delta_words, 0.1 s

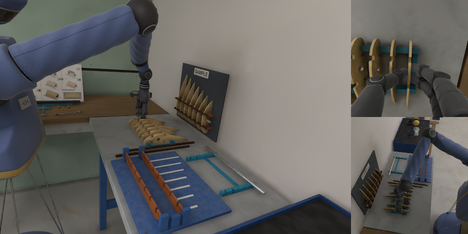R -159 439 1240, -3 100 4, -45 -5 89, 2, tips 0 -13 177, 15 11 179, -15 12 179. Base. Camera 497, 4 32 95, 99 -11 0

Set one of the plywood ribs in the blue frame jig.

R down 1 close 2t500522488i500483491m500484492 B500500500
